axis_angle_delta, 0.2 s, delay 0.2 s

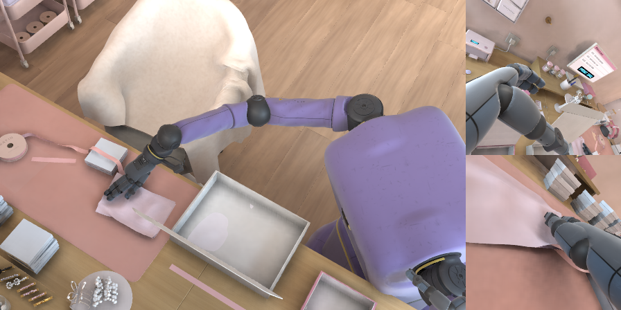R 834 -265 -19, 15 5 -99, 94 30 15, 26, tips 51 88 63, 26 129 85, 7 129 85. L 393 307 397, 66 -72 -22, -66 -70 29, 83, tips 17 11 104, 26 -92 107, 7 -92 107. Camera 831 490 1287, -20 -52 -83, -97 24 8

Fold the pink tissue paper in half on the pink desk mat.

right position: 0.2 0.2 -0.2; rotation: -0.50 0.87 0.05 0.7; gripper: 2.5; thumb: 0.0 0.0 0.0; index: 0.0 -0.1 0.1; middle: 0.0 -0.1 0.1
left position: 0.0 0.0 0.0
